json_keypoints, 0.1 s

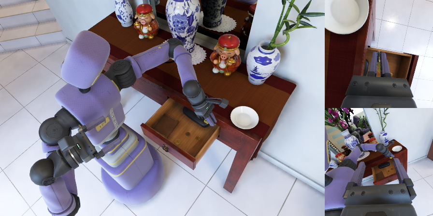R 299 -69 443, 20 98 -7, 95 -21 -21, 68. L 429 269 163, 54 4 -84, 7 -100 0, 8. Camera 643 -159 945, -44 38 -81, 76 64 -12
{"right": {"points": [274.9, -186.0, 451.4, 256.9, -59.5, 452.2, 340.9, -78.0, 433.8]}, "left": {"points": [363.9, 263.8, 263.9, 429.8, 255.0, 163.0, 427.8, 282.5, 163.1]}}

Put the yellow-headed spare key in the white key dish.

{"right": {"points": [274.7, -186.1, 451.3, 256.7, -59.6, 452.1, 340.7, -78.2, 433.7]}, "left": {"points": [389.4, 294.9, 290.1, 455.3, 292.7, 189.1, 451.4, 317.4, 189.1]}}
